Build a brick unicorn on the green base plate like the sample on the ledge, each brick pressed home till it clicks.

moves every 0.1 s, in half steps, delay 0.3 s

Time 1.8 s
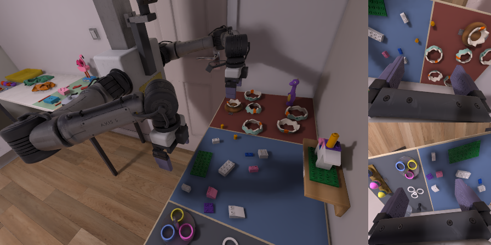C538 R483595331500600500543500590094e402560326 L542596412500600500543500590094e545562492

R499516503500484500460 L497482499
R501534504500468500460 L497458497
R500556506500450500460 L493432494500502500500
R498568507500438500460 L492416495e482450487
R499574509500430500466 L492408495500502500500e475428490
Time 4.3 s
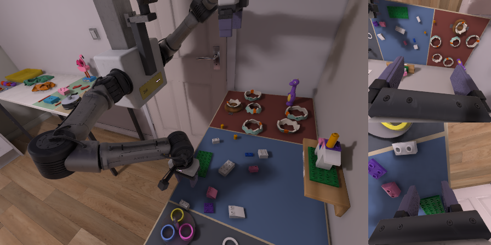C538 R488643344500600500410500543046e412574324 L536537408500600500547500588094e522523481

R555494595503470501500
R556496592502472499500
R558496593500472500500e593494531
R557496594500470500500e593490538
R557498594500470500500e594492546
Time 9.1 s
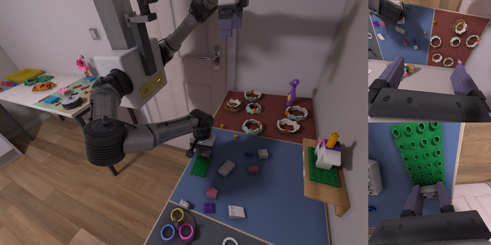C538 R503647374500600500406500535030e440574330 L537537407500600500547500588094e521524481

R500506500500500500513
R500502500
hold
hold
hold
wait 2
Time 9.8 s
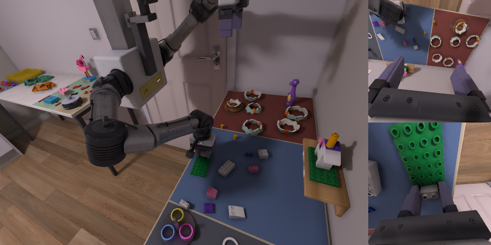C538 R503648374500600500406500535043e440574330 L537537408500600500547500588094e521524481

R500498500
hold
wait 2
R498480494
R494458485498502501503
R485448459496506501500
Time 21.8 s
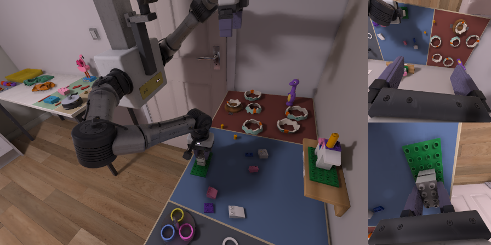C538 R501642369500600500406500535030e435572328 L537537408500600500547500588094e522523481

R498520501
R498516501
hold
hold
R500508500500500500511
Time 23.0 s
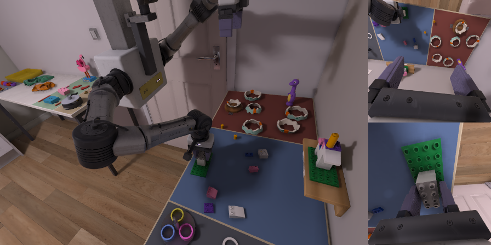C538 R501643369500600500406500535041e435573328 L537537408500600500547500588094e522523481

R500476500
R503452501
R515428501500498500500e501462504
R532422501500496500500
R563446504500492500500
R589484505500488500500
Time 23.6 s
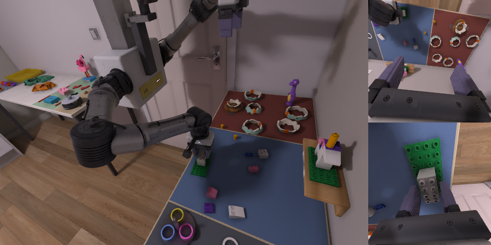C538 R502635369500600500406500534041e434569328 L536537408500600500547500588094e522523481

R601516507500486500500
R603530506500486500500e586512542
R600536505500486500500
R600536505499486498500
R600540505499486498500
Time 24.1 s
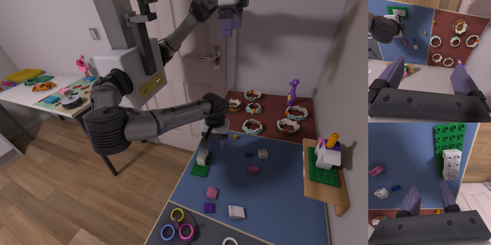C538 R521630369500600500403500526041e452568335 L537537408500600500547500588094e522523481

R594542505499486498500
R572540503499490498500
R545534500499494498500
R521522499
hold
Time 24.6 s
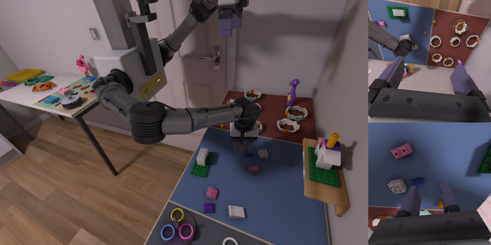C538 R547640370500600500401500513041e471576348 L537537408500600500547500588094e521524481

R500502500500500500500
hold
R499506498
R499526498e505506502
R500546500500500500460
R501540502
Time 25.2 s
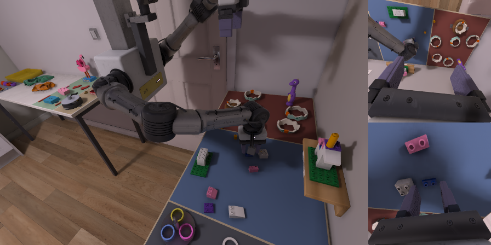C538 R550643370500600500401500512041e473578351 L537537408500600500547500588094e521524481

R501522502
hold
R499504498
hold
hold
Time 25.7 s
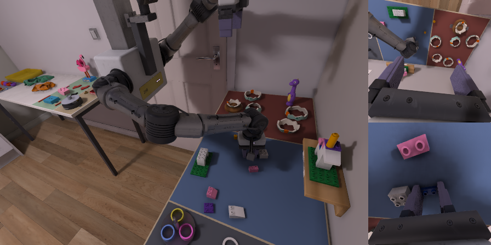C538 R550650370500600500401500512031e474581352 L537537408500600500547500588094e522523481

R485486499500502500500
R468468499500504500500
R442454498500508500500
R418454499500512500500
R403460498500514500500e425464443
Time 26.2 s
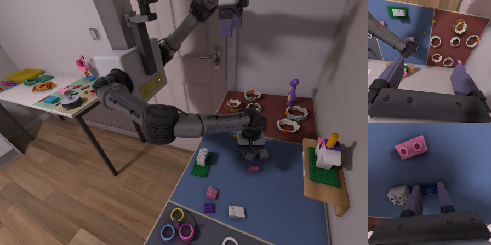C538 R547647370500600500401500513031e471579349 L537537408500600500547500588094e522524481

R397466498501514502500e423466448
R397468498501514502500e420470453
R397470500501514502500e417478456
R397474500501514502500e414482459
R401484499501514502500e419488466
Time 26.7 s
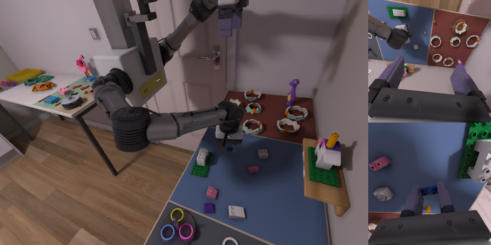C538 R524637370501600500403501525031e452570336 L537537408500600500547500588094e522523481

R425504498501510502500
R453518500501506502500
R481516501
hold
hold
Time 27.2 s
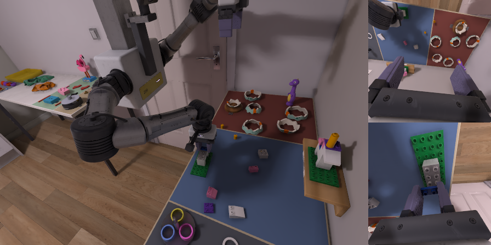C538 R502636371500600500406500534031e435569329 L536537408500600500547500588094e521524481

hold
R500506500502500499500
R501508502
R500508500
hold
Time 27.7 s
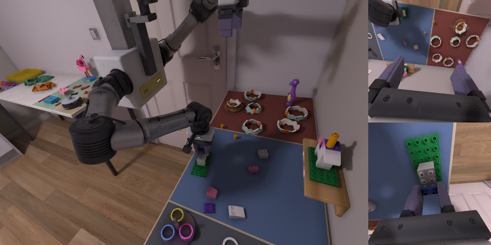C538 R502636370500600501406500534031e435569328 L537537408500600500547500588094e521524481

R500504500
R500504500
R500506500
R500506500
R500512500
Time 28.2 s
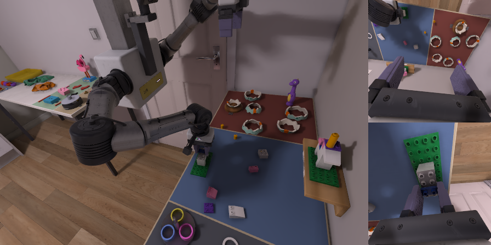C538 R502638371500600501406500535031e435570328 L537537408500600500547500588094e521524481

R498520501
R498518501
hold
hold
R500508500502500499511
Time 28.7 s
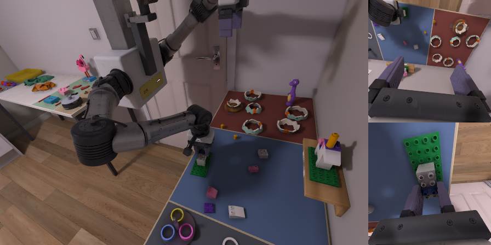C538 R502639371500600501406500534031e435571328 L537537407500600500547500588094e522524481

R500502500
hold
hold
R500500500
hold
hold
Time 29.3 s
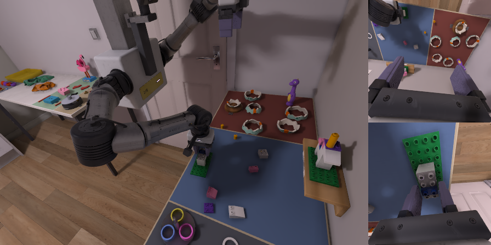C538 R502639370500600502406500534042e435571328 L537537408500600500547500588094e521524481

hold
R500480494500508500500
R501462485500520500500
R502462465498540501500
R501478451498558501500e476488494
R501494444500566500500e476496494
R502504442500568500500e476500494
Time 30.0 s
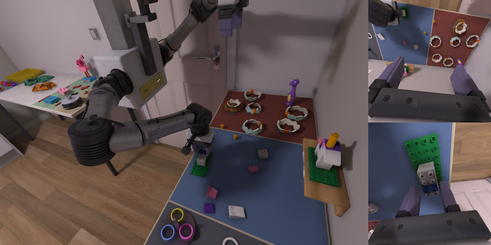C538 R502634368501600502410500543042e432569328 L537537408500600500547500588094e521524481

R502510442500568500500e479502495
R502508442500568500500
R502508444498568501500
R502510444499568503500
R501510444500568500500
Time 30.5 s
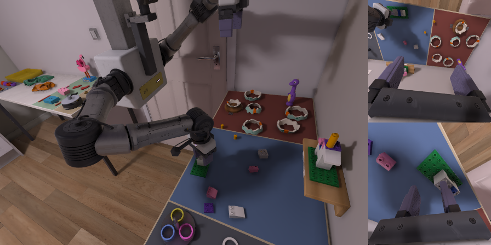C538 R502634354501600501450500587042e426569326 L537537408500600500547500588094e521524481

R500510442500568500500
R502516442500568500500e493502498
R502524444500564500500
R502532459498548501500
R498538477498528501500
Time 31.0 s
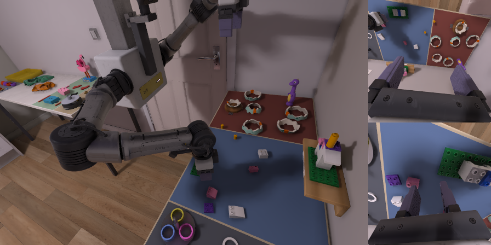C538 R502636339500600500509500600042e424571325 L536537408500600500547500588094e521524481

R499526492500512500500
hold
hold
hold
R501518502
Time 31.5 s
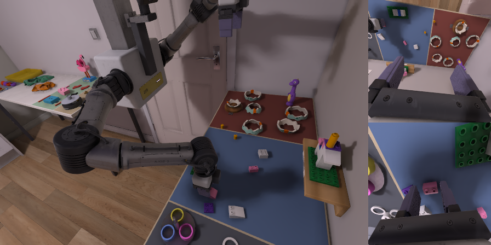C538 R502643331500600500539500592042e424573325 L537537408500600500547500588094e522524481

R501534502500500500460
R500532500500500500460
R502516499500500500460
R502506499500500500460
hold
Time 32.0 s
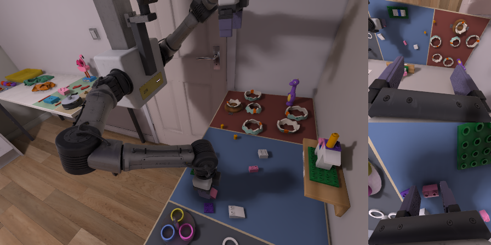C538 R502648332500600500539500592040e425575325 L537537408500600500547500588094e522524481

hold
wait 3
R498480507500494500500
R499458515500484500500
R500444534500462500500
R500450551500442500500e501474502
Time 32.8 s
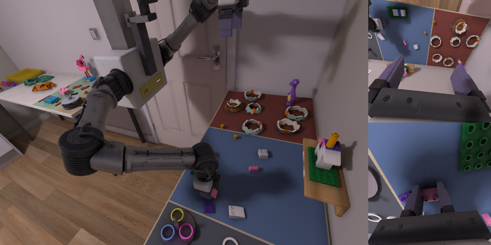C538 R502648331500600500539500592030e425575325 L537537408500600500547500588094e522524481

R499460560500432500500e508476504
R500470562500430500500e512484504
R500476562501430502500e517490504
R500476564500430500500e519488506
R500478562500430500500e515486505
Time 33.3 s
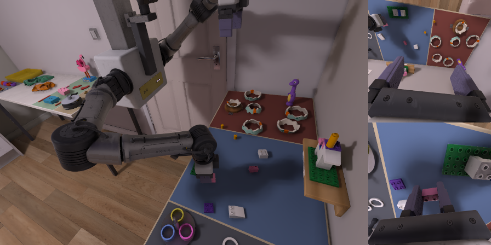C538 R502636343500600500496500600030e425570326 L537537408500600500547500588094e522524481

R498478563500430500500
R500478562501430502500
R500478562500430500500
R500492562500430500500
R500510558500434500500e529496508
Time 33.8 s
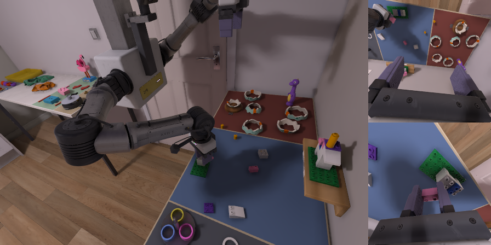C538 R503630360500600500433500574030e430567327 L536537408500600500547500588094e521524481

R500528540501454502500
R500536522502476499500
R498528507
R498512501500498500500
hold
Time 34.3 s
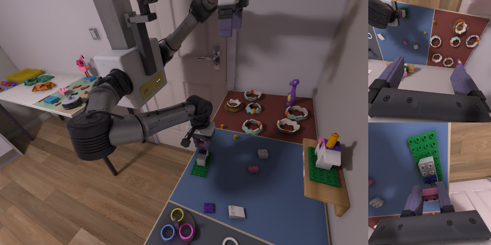C538 R503633372500600500406500535030e436568329 L537537408500600500547500588094e522524481

hold
R501504497
R500508496
R499508498
R500506500
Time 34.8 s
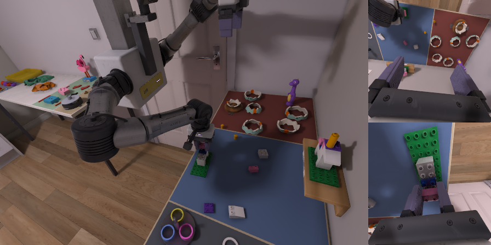C538 R503635373500600500406500534030e437568329 L537537408500600500547500588094e522524481

R500504500
R500504500
R500506500
R500508500
R498516501
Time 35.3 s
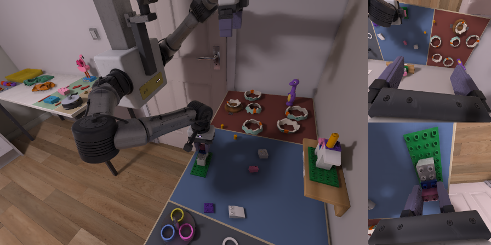C538 R503636372500600500406500534030e437569329 L537537408500600500547500588094e522524481

R498520501
R498516501
hold
hold
R498508501498500501515
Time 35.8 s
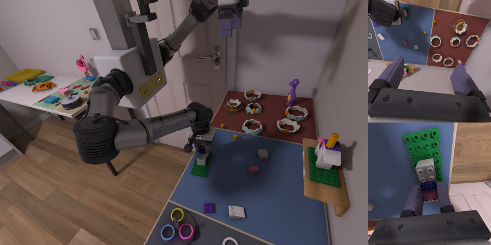C538 R503637372500600500406500534030e437570329 L537537407500600500547500588094e522523481

R500502500
hold
hold
R500500500
hold
hold
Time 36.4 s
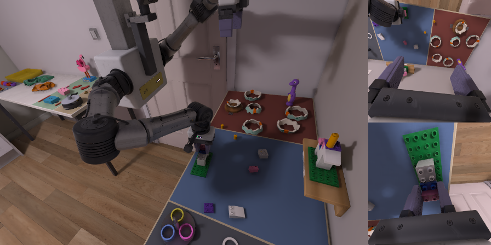C538 R503638372500600500406500534045e437570329 L537537408500600500547500588094e521524481

hold
R502476499
R508454499
R532440499500496500500
R559446497500494500500e537470518
R584470496502490499500e559482527
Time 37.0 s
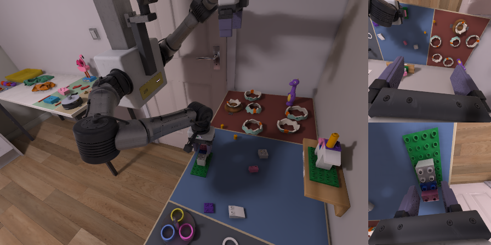C538 R503634372500600499406500534045e437568329 L536537408500600500547500588094e521523481

R594498495500490500500e572500533
R599518495500488500500e579510539
R599526497500488500500
R599526497500488500500
R599526495499488498500
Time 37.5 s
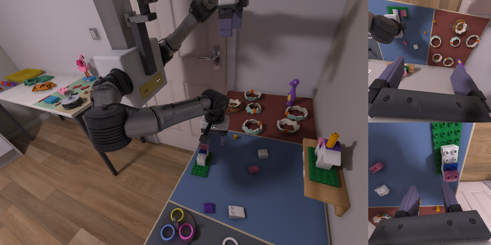C538 R521626371500600500404500528045e452565336 L537537408500600500547500588094e522523481

R600526494499488498500
R599528495499490498500
R597536496499490498500
R588542497499490498500e571540576
R563546498500492500500e557534566
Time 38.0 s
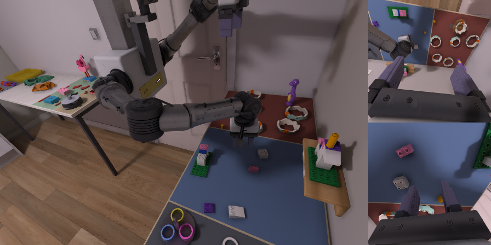C538 R549633369499600500401499517045e472573349 L537537408500600500547500588094e521524481

R535540497
R514528497
hold
hold
hold
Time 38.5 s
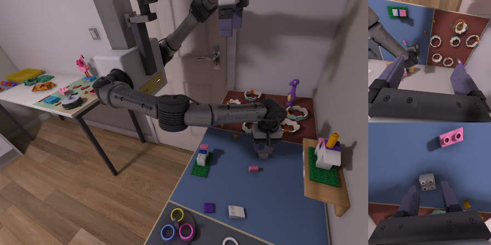C538 R563642368499600501401499511045e484581363 L537537408500600500547500588094e521524481

R500518500
R500534500499500498460
R498534501500498500460
R500518500500500500460
R500506500500500500500
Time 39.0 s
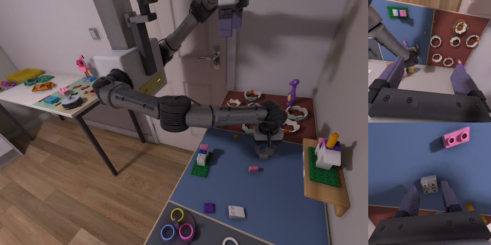C538 R563645368500600500401500511045e484583363 L537537408500600500547500588094e521524481

hold
R500498500500500500463
hold
hold
hold
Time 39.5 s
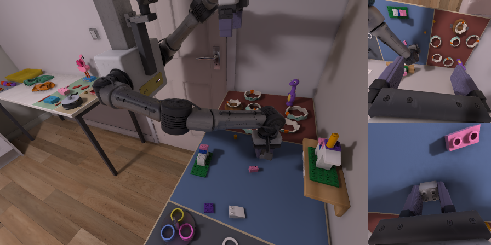C538 R563649368500600500401500511030e484584363 L537537408500600500547500588094e521524481

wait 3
R487480499
R469460497500504500500
R440446493500508500500
R414446492500510500500e429446420
R398450491500510500500e416446418
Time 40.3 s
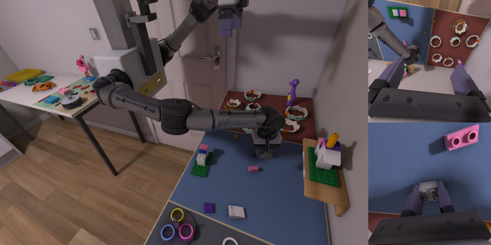C538 R561645368500600500401500512030e481581360 L537537408500600500547500588094e521524481

R395454492501510502500e415458427
R393456493501512502500e414462436
R395454492501512502500
R394456491501512502500
R394458491501512502500
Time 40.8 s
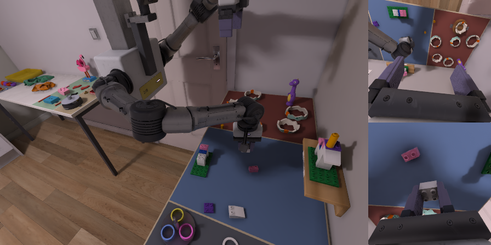C538 R536632367501600499402501521030e460569341 L537537408500600500547500588094e522523481

R392462491501512502500
R395474492503512501500e408486466
R410514493501510502500
R434556495501506502500
R463570499501504502500
